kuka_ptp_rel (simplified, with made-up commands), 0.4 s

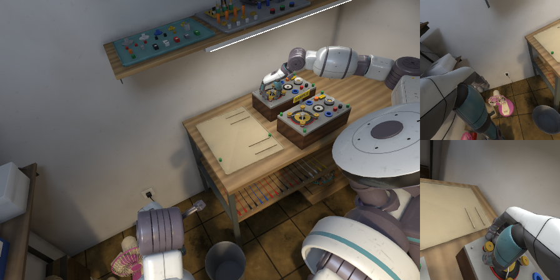R joints 141 72 -98 99 89 -59 10, 789 -438 142, 0 0 -100, 95 31 0, 32, tips 20 32 153, 34 84 154, 9 84 154. L joints 37 82 42 129 88 -98 33, 513 456 292, 0 0 -100, -100 0 0, 119, tips 21 14 152, 30 -130 154, 6 -130 154. Torso joints 270. Base. Camera 130 503 944, 59 -42 -69, -69 -71 -16

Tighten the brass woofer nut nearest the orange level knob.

R: PTP_REL {A1 1.03, A2 -0.37, A3 1.63, A4 -0.94, A5 1.09, A6 -2.54, A7 -0.69}
R: GRIP(31.3)
L: PTP_REL {A1 -0.01, A2 0.06, A3 -0.05, A4 -0.01, A5 0.00, A6 0.06, A7 0.03}
